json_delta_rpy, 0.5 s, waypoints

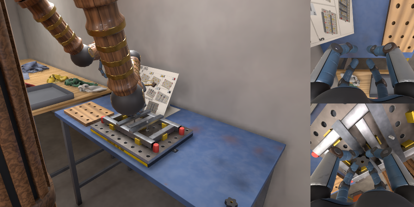R 521 101 972, 0 0 -100, -99 -14 0, 33, tips 0 -26 178, 27 0 179, 0 26 179, -26 0 179. L 680 512 1057, 0 0 -100, -71 -71 0, 42, tips 0 31 179, 31 0 179, 0 -30 179, -31 0 179. Base. Camera -163 -663 1454, 69 61 -39, 67 -74 1

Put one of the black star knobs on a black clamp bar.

{"right": {"position": {"x": -0.2, "y": -0.4, "z": -5.3}, "rotation": {"roll": 0.0, "pitch": 0.0, "yaw": -2.0}, "grip": 0.10, "thumb": {"thumb_x": 0.0, "thumb_y": 11.3, "thumb_z": -5.3}, "index": {"index_x": -17.0, "index_y": 0.3, "index_z": -8.5}, "middle": {"middle_x": 0.0, "middle_y": -17.0, "middle_z": -8.5}, "ring": {"ring_x": 15.5, "ring_y": -1.0, "ring_z": -7.5}}, "left": {"position": {"x": -0.2, "y": 0.0, "z": 0.2}, "rotation": {"roll": 0.1, "pitch": 0.0, "yaw": 0.0}, "grip": 0.22, "thumb": {"thumb_x": 0.0, "thumb_y": 0.1, "thumb_z": 0.0}, "index": {"index_x": 0.1, "index_y": 0.0, "index_z": 0.0}, "middle": {"middle_x": 0.0, "middle_y": -0.1, "middle_z": 0.0}, "ring": {"ring_x": -0.1, "ring_y": 0.0, "ring_z": 0.0}}}
